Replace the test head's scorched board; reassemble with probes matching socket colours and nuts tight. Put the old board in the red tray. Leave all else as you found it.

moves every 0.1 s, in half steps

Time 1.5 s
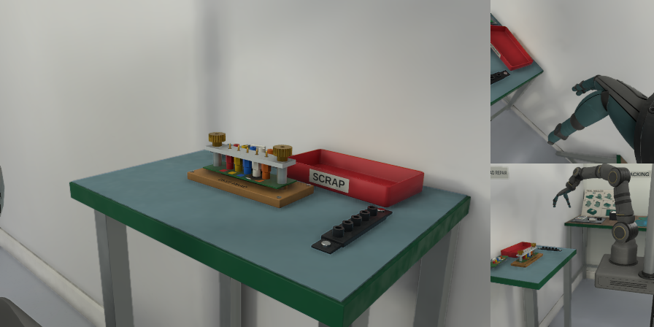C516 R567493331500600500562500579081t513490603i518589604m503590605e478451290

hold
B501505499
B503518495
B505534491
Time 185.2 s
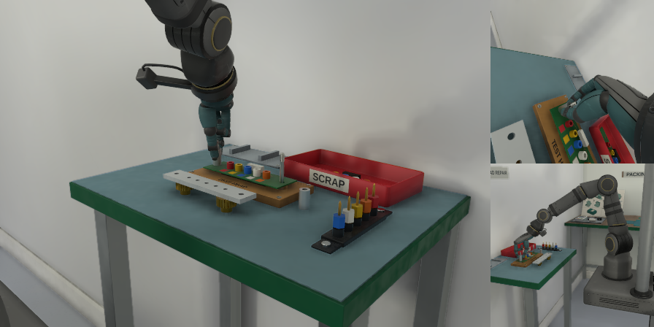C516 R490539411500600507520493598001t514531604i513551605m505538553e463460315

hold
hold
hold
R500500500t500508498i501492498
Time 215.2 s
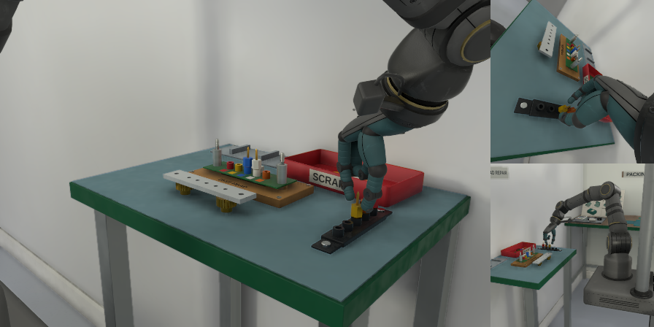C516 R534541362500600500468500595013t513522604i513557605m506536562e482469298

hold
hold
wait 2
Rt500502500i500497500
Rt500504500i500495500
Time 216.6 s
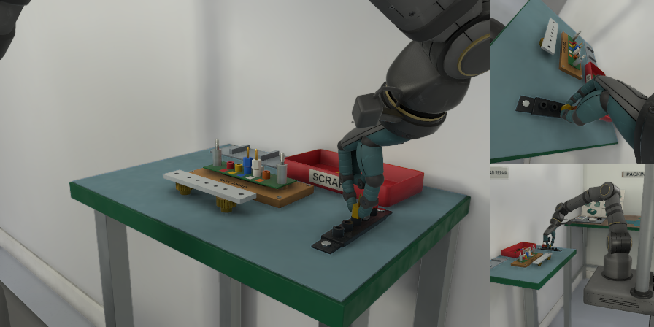C516 R534542363500600500468500595003t513527604i514549605m506536562e483469298

R500500500i502489496
R500494500m500500497
R500486500i502489496
R500474500m500500497
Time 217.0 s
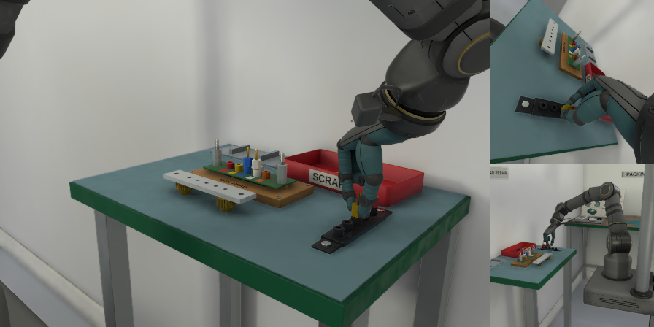C516 R534542363500600500468500595002t513528604i514548605m506536558e483469298

R497464504500502500500
R487456518500506500500
R471452537500512500500m500500497
R450454561497520499500
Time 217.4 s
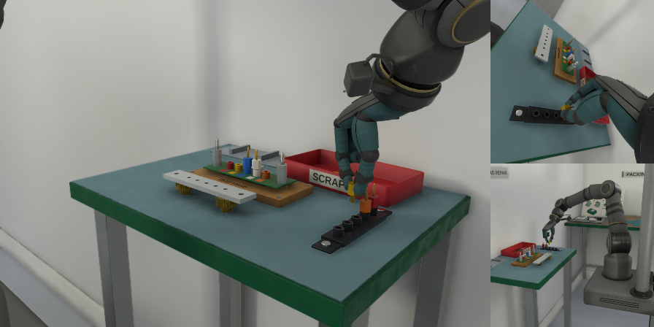C516 R532535365500600500471500596002t513527604i514547605m506536556e479466300

R435456579497528499500
R423458592496534500500
R420458596498536501500m500501499
R418458596498536501500
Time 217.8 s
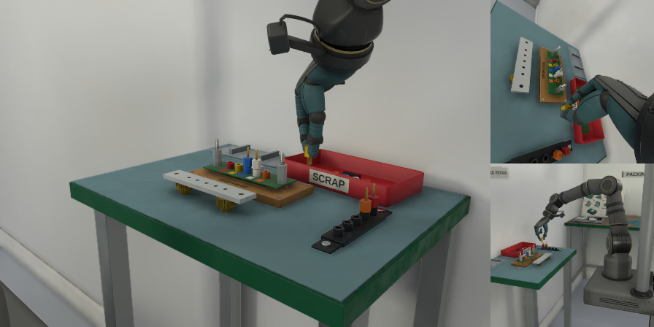C516 R520528379500600498489502599002t513527604i514547605m506537553e467461306

R418460596498534501500
R418470596498534501500
R424486594498534501500
R435512579498530501500
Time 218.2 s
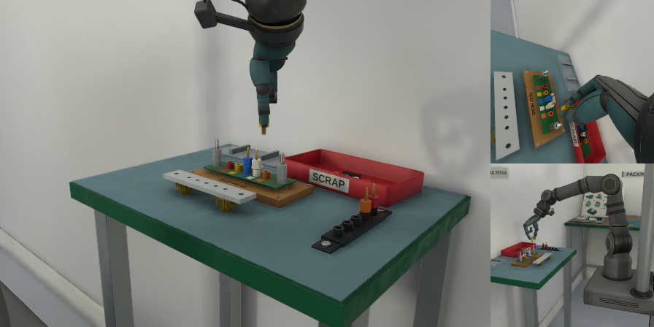C516 R506522395499600496509504600003t513527604i514547605m506537553e459459311

R449538563498522501500t502510497
R468558538500514500500
R484564521
R495554507
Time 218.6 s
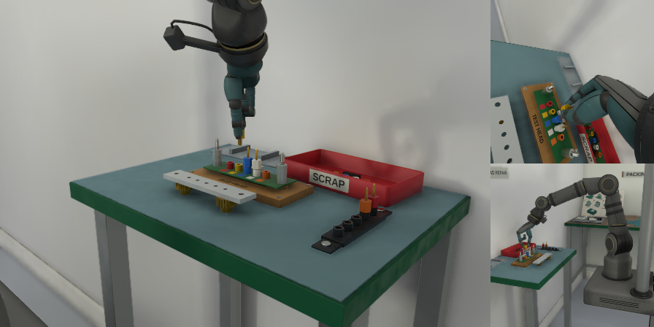C516 R499530404499600495519505598003t513527604i514547605m506537553e461460314

R499538503
R500520500
R502508499
hold
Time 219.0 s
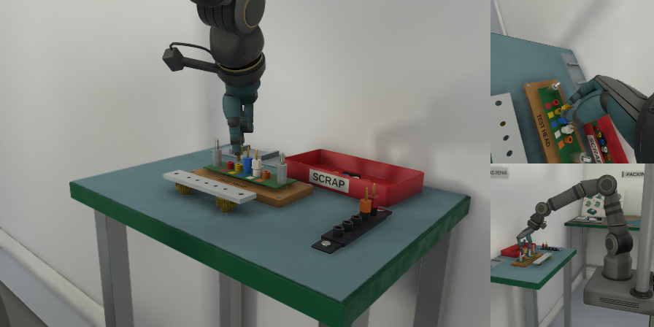C516 R499535404499600496519504598003t513527604i514547605m506537553e464460314

hold
hold
hold
R501500502494500501500
R502502504486500503500
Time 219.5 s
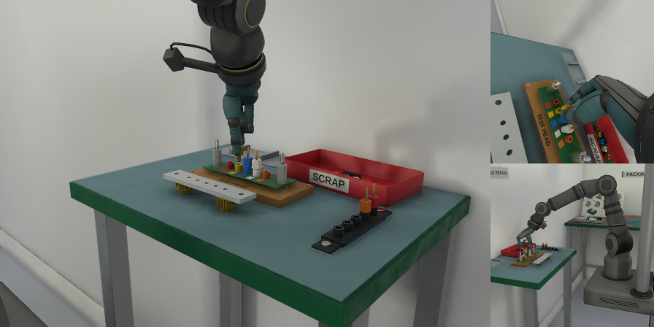C516 R499535404499600494519506598003t513527604i514547605m506537553e464460315

R503504505481500503500
R503504505
R501506502
hold
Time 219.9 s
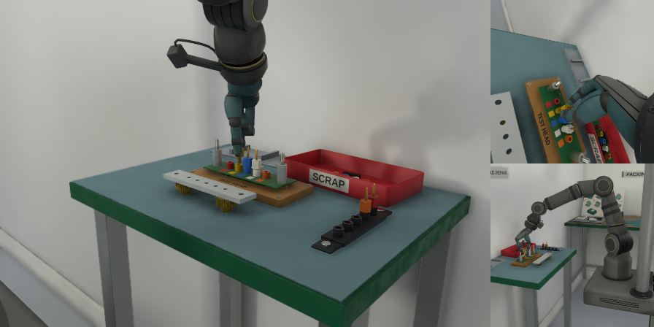C516 R499536405498599487519513597003t513527604i514547605m506537553e467462317

R500506500
R502506499
Ri501490497
hold
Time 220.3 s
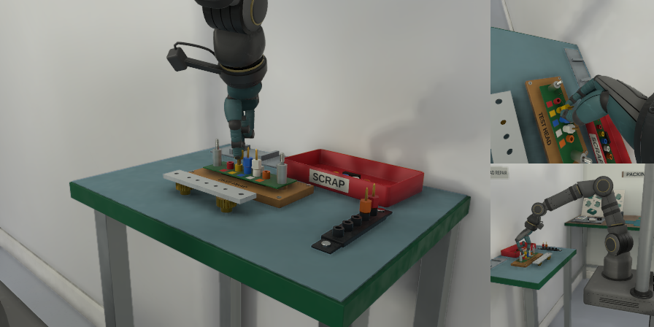C516 R499537405498599487519513597003t513528604i514548606m506537553e467462317

hold
hold
R500504500t502514495i502486494
R500506500t502515494i502485493
